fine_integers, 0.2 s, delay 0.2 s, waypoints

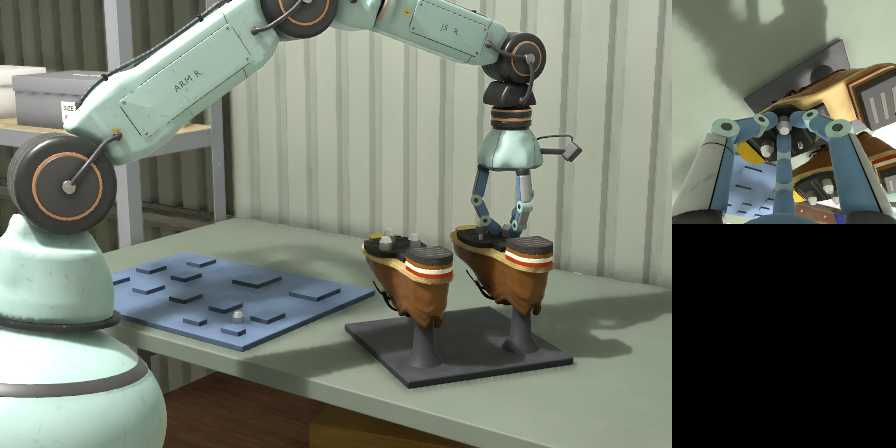R 531 -317 952, 0 0 -100, -100 8 0, 18, tips 0 -17 146, 15 8 146, -15 9 146. Base. Camera -780 -982 1295, 78 59 -23, 60 -80 -1
53143,-31677,95152,-21335,23057,-25,1824,0,-1713,14572,1475,829,14633,-1499,867,14619,0,0,0

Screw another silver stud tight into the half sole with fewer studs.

53140,-31675,95256,-26003,17620,-22,1952,0,-1725,14563,1526,830,14621,-1491,894,14595,-8,2,0
